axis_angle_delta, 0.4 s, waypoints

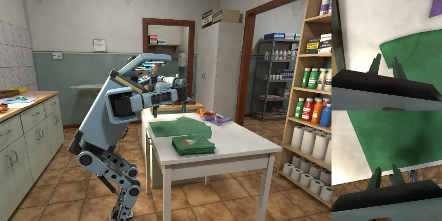R 301 100 897, 0 -1 -100, 1 -100 1, 32. L 583 235 889, 1 0 -100, 0 -100 0, 31. Base. Camera 61 -1279 1291, 22 94 -25, 97 -23 1

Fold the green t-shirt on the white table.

right position: -2.1 4.1 -2.3; rotation: 0.93 -0.29 0.20 0.4
left position: 0.0 0.0 0.0; rotation: 0.38 0.93 0.05 0.5
base: 0.0 0.1 0.0
